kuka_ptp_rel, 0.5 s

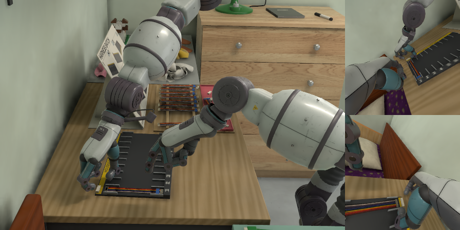R joints 92 -3 -125 55 90 -16 15, 771 243 20, 2 3 -100, 60 80 4, 27, tips 24 26 133, 25 91 135, 9 55 93. L joints 13 44 -13 121 26 -72 30, 561 315 106, -1 1 -100, -100 2 1, 0, tips 44 -96 117, 40 -136 149, 7 -50 81. Torso joints 543. Base. Camera 594 1237 697, -1 -91 -42, -100 0 3

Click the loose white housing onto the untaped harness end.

R: PTP_REL {A1 -3.11, A2 1.93, A3 8.20, A4 5.25, A5 -34.91, A6 -14.80, A7 41.08}
R: GRIP(26.8)
L: PTP_REL {A1 -1.72, A2 -3.34, A3 -3.20, A4 -1.62, A5 -5.75, A6 2.78, A7 0.82}
